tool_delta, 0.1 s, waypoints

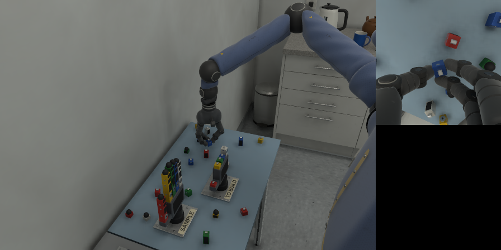R 60 884 1205, 0 100 4, -99 1 -12, 6, tips 0 -17 175, 15 19 178, -15 4 175. Base. Camera 941, -2 55 83, 100 4 0

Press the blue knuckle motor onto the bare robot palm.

R538500450501502458494t500530484i500469485m500482491 B500500500
